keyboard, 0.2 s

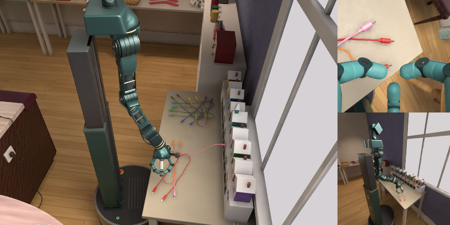R -16 1184 818, 0 83 -56, -87 -28 -41, 21, tips 0 -19 136, 16 9 137, -17 10 136. Base. Camera 1309, 1 67 74, 100 -2 0

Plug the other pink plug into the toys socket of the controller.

B 4 0 -0.2
